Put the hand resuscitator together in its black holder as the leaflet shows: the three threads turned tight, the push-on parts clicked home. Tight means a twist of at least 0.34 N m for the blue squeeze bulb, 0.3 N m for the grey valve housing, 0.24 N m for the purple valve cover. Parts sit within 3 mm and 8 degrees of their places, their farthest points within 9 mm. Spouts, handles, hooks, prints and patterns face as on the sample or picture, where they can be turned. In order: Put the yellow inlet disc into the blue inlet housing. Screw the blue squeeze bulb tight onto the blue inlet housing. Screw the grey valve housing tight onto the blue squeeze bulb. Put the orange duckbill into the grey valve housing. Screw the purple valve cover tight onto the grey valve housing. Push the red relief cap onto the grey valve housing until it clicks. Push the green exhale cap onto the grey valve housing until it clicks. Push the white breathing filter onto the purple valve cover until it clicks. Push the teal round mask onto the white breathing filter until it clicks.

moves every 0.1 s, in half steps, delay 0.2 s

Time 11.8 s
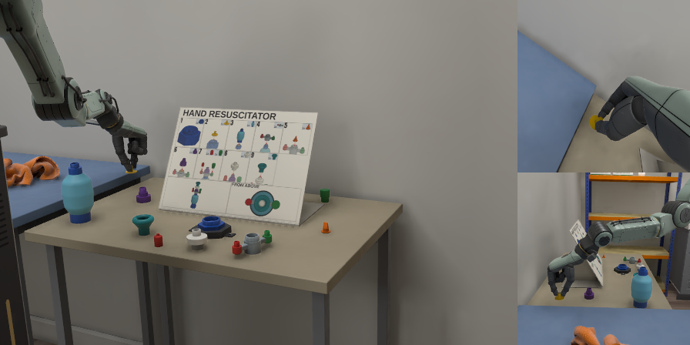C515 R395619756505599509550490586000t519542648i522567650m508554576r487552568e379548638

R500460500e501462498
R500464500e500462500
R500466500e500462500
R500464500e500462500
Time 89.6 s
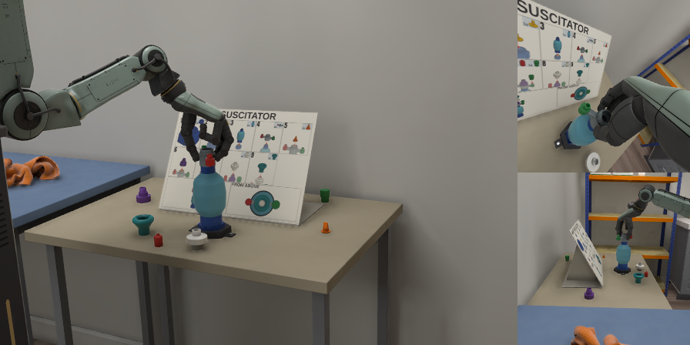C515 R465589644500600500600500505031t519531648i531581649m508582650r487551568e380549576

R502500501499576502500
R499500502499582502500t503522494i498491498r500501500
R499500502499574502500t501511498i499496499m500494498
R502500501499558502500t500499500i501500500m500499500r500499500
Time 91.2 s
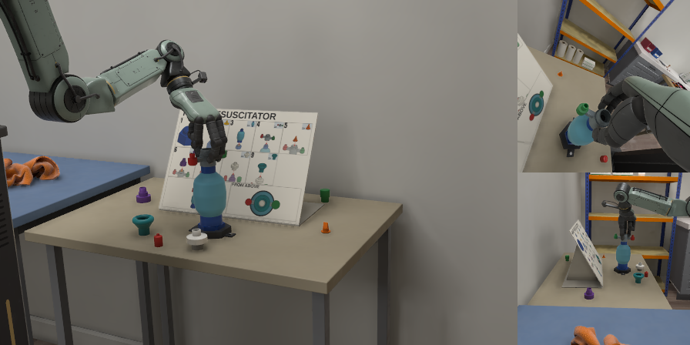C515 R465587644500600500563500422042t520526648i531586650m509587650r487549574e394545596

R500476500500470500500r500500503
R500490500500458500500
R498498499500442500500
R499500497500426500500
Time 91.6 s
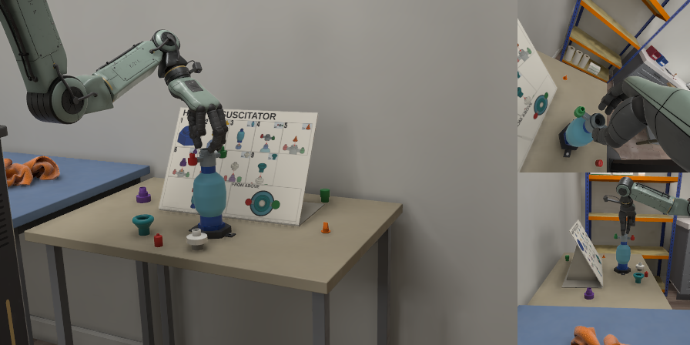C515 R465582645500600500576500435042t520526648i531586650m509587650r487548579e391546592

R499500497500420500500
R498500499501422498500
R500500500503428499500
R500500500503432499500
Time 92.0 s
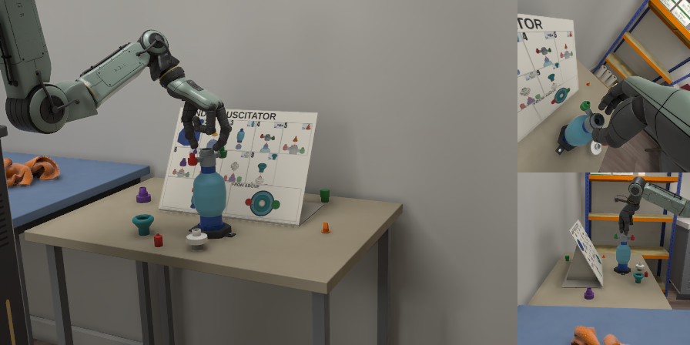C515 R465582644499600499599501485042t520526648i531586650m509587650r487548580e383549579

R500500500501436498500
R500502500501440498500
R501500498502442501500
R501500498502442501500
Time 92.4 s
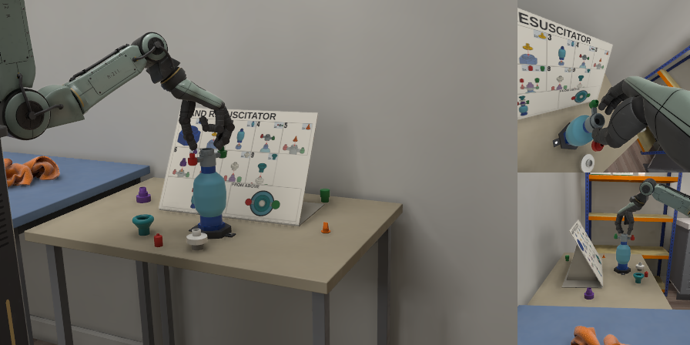C515 R465582644500600499594500535042t520526648i531586650m509587650r487548580e378549573

R501500498500442500500
R501502498500440500500
R500500500500438500500
R500498500500438500500
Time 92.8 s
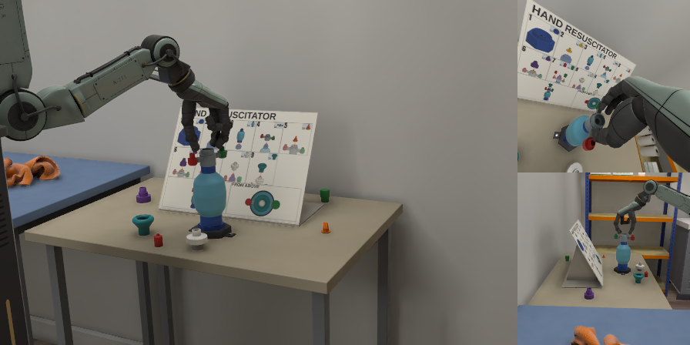C515 R465582644500600499564500577042t520526648i531586650m509587650r487548580e380549574

R501500498500436500500t500498500i500502500m500501499
R503500499502430501500t500496500i500504500m500503499
R502500501499424502500
R502500501499418502500
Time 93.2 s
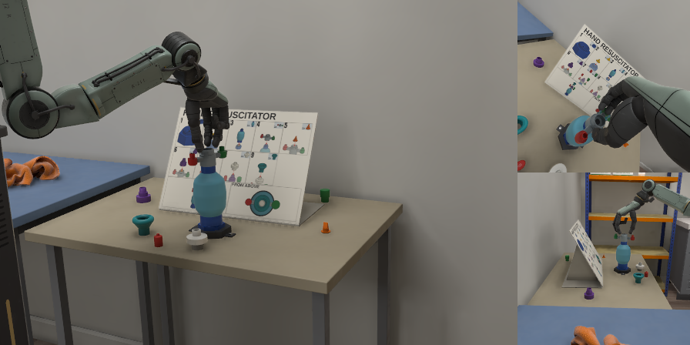C515 R465582644501600500526500597043t520525648i531587650m509588650r487548580e389548578

R503502499499414502500
R501500498499418502500
R500498500499434502500
R500506500497450501500
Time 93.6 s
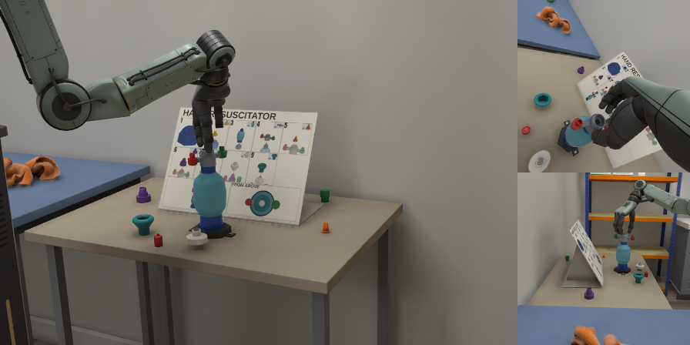C515 R466582644501600501464500593049t520522648i531590650m509590649r487548580e406544585

R500520500497464501500
R497530501499476502500t500504500i500498500m500498500
R500532500t500507500i500494500m500494500
R500526500498498499500t500510500i500491500m500491500
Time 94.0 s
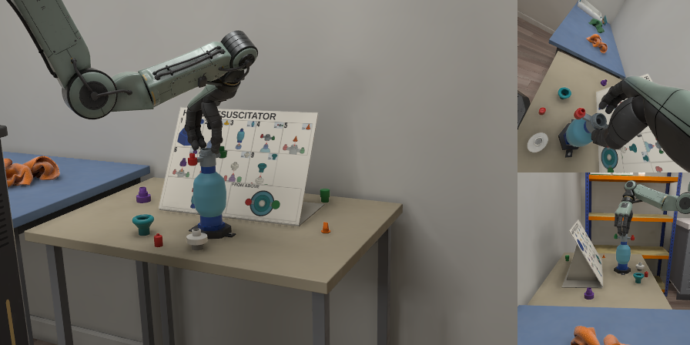C515 R465586644500600501433500574048t520523648i531590650m509590649r487548580e413541589

R500512500t500511500i500490500m500489500
Rt500499500i500501500m499501500
Rt501508498i500499499m499498498r500500498
Rt501518495i499495498m499494497r500500496
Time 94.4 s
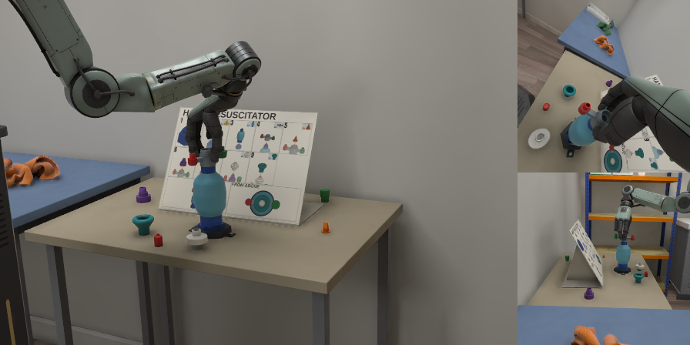C515 R466589644500600500432500573034t520529649i531582650m509583650r487548580e413541589

R500500500500506500500t502528492i498488497m500487496
R500500500500524500500t503529490i498486496m500485495r500500496
R498500499500546500500t503526492i499486497r500500497
R497500498500570500500t503527492i499485497m499484495r500500497
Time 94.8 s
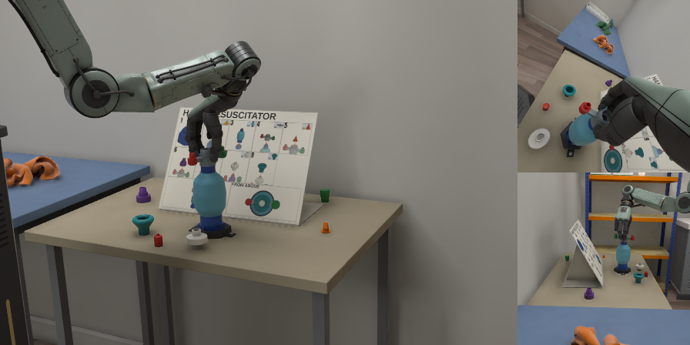C515 R466590644500600500435500576031t519533648i530582649m508584649r487548576e411542588

R498500499500584500500t504531489i498484496m499482494r500501497
R498500499501586498500t504536486i497482495m499481493r500501497
R500500500501582498500t505539484i497481494m499480492r500501497
R499500502501568498500r500501497
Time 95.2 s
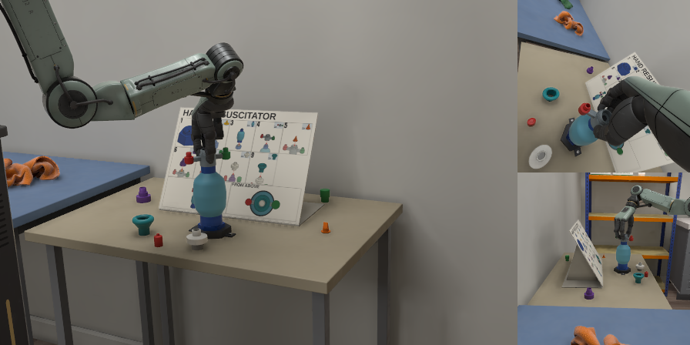C515 R465590644500600500492500600030t519532648i531581649m508583649r487549571e396547581

R499500502501554498500t505538485
R500500500499542497500t506538485r500501498
R500500500498536499500
R500500500500536500500
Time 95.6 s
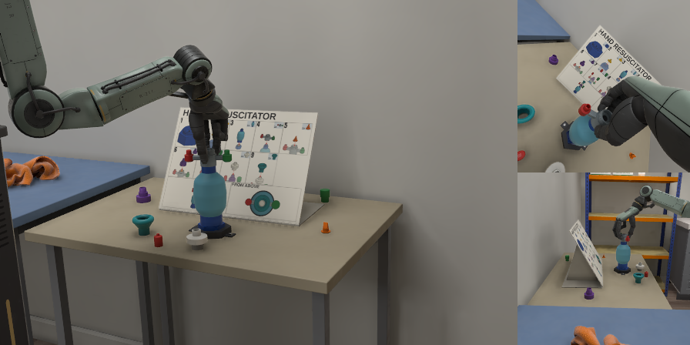C515 R465590644500600500535500594030t516533648i531580649m507583649r487550568e384549576

R500500500501536498500t510538485m500479492r499501500
R501500498499534497500
R500500500500530500500
R500500500500520500500t512538485
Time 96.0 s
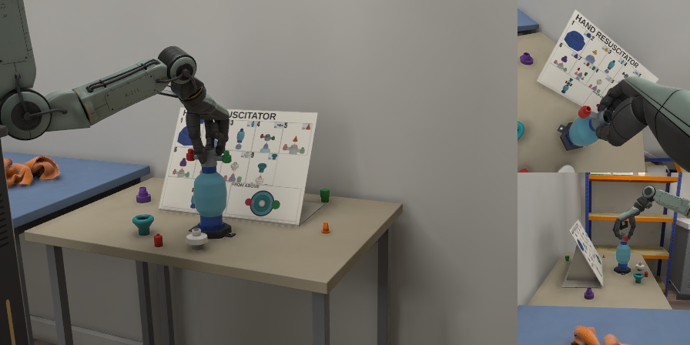C515 R465590644500600500558500582030t514533648i531580649m508584650r486551568e379549574

hold
R501500498t516539484m498477491
hold
R501500498500500500500
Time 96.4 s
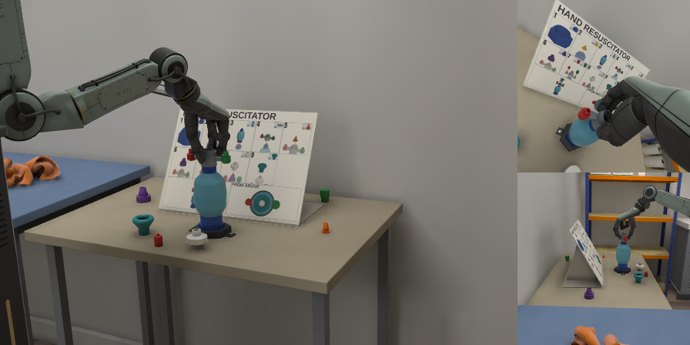C515 R465590644500600500564500577029t512533648i531579649m509584650r486552568e378549573

R501500498500494500500t517539484
R501500498498488499500
R501500498497482501500
R500500500499476502500t516539484
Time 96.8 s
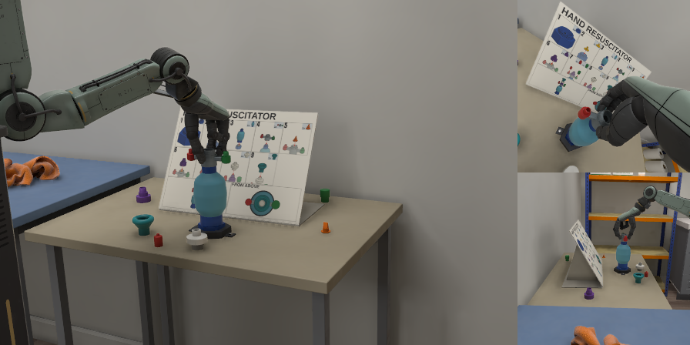C515 R465590644501600500557500582030t515533648i531580649m508584650r486552568e379549574

R500500500500474500500
R500500500500472500500
R501500498500468500500
R501500498500466500500t507539484i497480494m500481492
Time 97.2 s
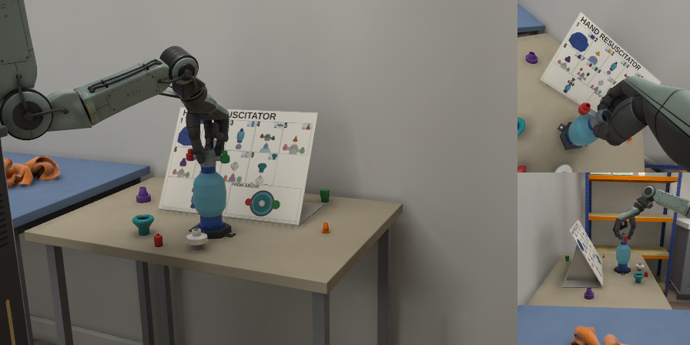C515 R465590644501600500537500593030t524533648i531582650m507582649r486552568e383549576

R500500500499464502500
R500500500499458502500
R500500500500440500500t500539484i497479493
R500500500500424500500t498536486i497480494m500485494
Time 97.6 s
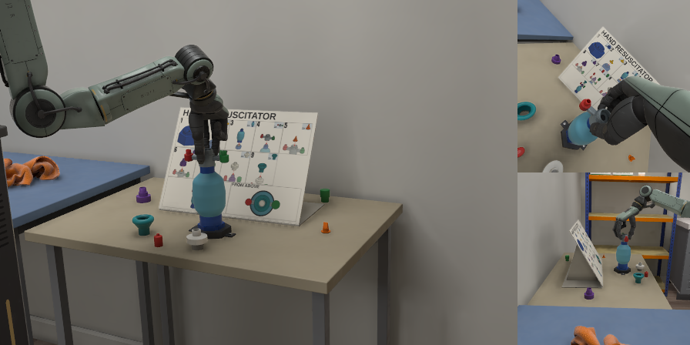C515 R465590644500600500511500599029t528532648i531582650m508580649r486552568e390548579

R502500501499414502500t493537486
R502500501499412502500t491538484i498478493
R502500501499426502500t491538484
R500500500499446502500t493538484i498479493m500485493
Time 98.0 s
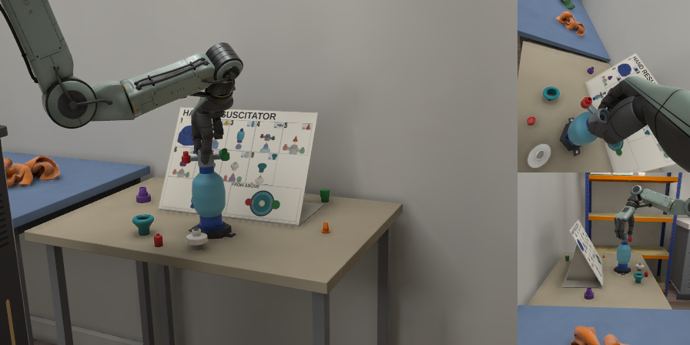C515 R466589644501600500451500587029t529533648i530582650m508579649r486552568e407544586

R498500499500472500500
R500498500500492500500t498535486i498481494m500483493
Rt500531489i499484495m500484494r500500499
Rt500526491i499486496m500486495
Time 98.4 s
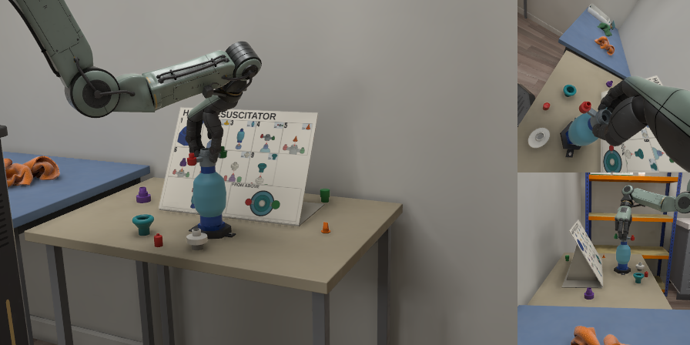C515 R466589644500600500430500572030t521533648i530582649m508582649r486552568e413541589

hold
hold
Rt499514497i499493499m500493498
Rt500501500i500501500m500499500
Rt501500500m500501500
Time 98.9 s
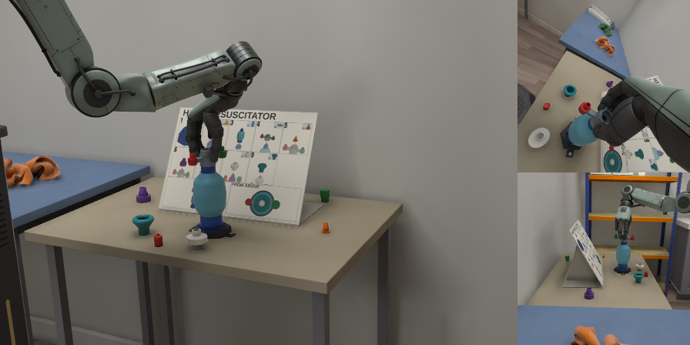C515 R466589644500600500431500572033t521530648i531582650m508583650r486552567e413541589

Rt500500499i500501500
Ri500501500m500501500
Rt500500499i500501500m500501500
R498500499t500496500i500505500m500505500r500500501
Rt499493501i500506500m500506500r500498506
Rt499495501i500504500m500504500r500499507
Rt499498501m501500500r501499506
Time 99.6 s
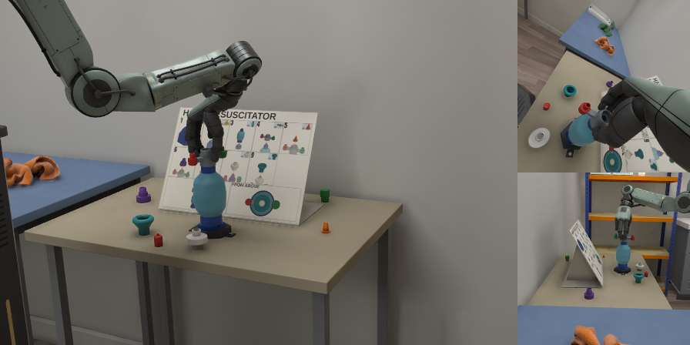C515 R466589644500600500431500572045t520525648i531588650m508589650r486550570e413541589

R500492500t499502500m501500500r501498508
R500478500t500507499i499497500m500497499r501498505
R500470500500506500500t500501500i500499500m500499500r500499504
R500468500500516500500t500502500m500499500
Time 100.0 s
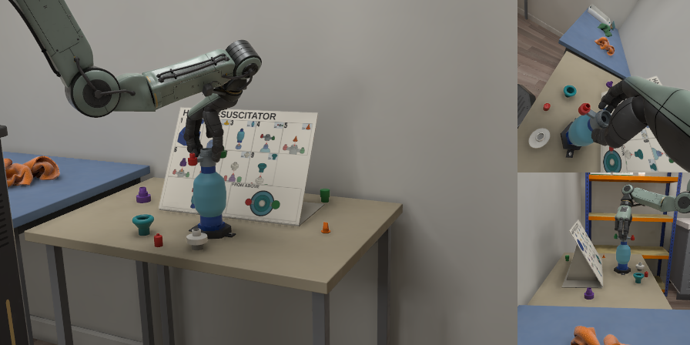C515 R466586644500600500431500573041t520528648i531587650m508588649r487548578e413541589

R500476500500530500500t500507499i500497500m500496500r500501498
R500488500500542500500t500499500i500499500m500499500r500500501
R498498499500558500500r500500501
R497502501500576500500
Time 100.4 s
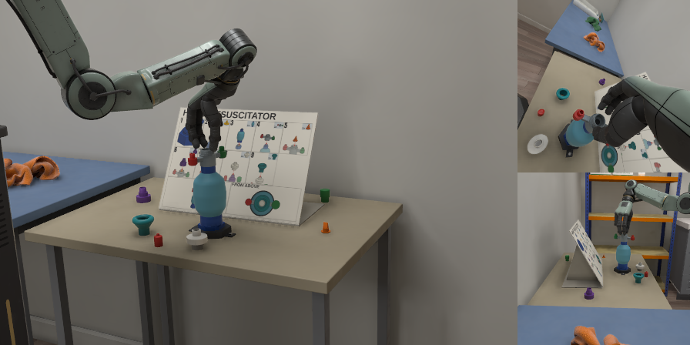C515 R466582644500600500453500588037t520529648i531586650m508586649r487548579e409543587

R497502501500584500500
R498500499501584498500
R498500499501582498500
R497500501501574498500
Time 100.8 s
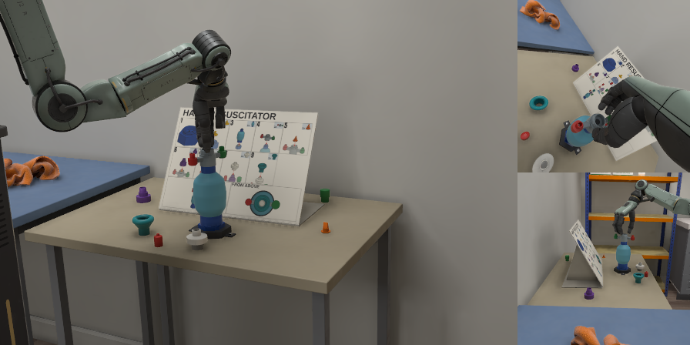C515 R465582644500600500514500599041t520526648i531586650m508587649r487548580e393548580

R499500502501568498500t500499500
R499500502498564499500
R499502502498562499500
R500500500501560498500
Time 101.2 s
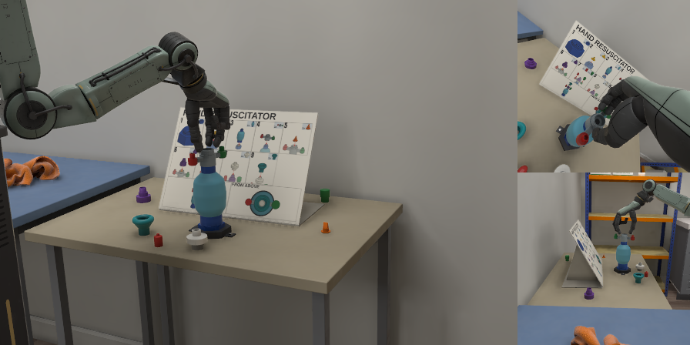C515 R465582644499600499562501579042t519526648i531586650m508587649r487548580e381549575

R500500500501558498500
R499500502498558499500
R499502502498558499500
R499502502500560500500
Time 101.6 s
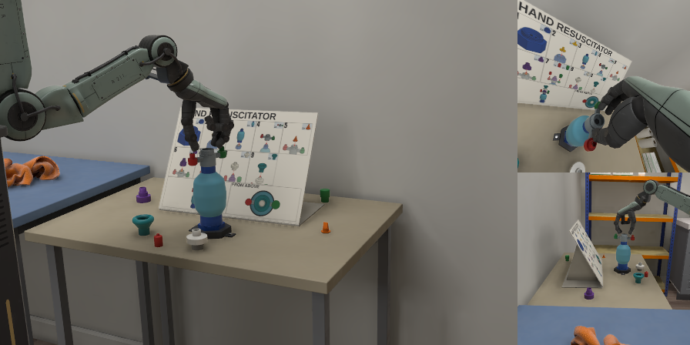C515 R465582644500600500590500544042t519525648i531586650m508587649r487548580e378549573

R499500502500560500500t500497500i500503500m500503500
R501500503500564500500i500504500m500504500
R501500503500568500500t500497500
R499500502499570502500
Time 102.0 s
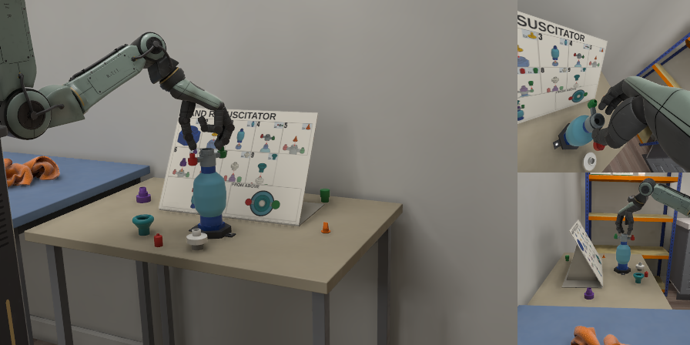C515 R465582644500600500600500497047t519523648i531590650m508590649r487548580e381549576

R502500501499576502500
R502500501499580502500
R499500502499570502500
R499502502499554502500
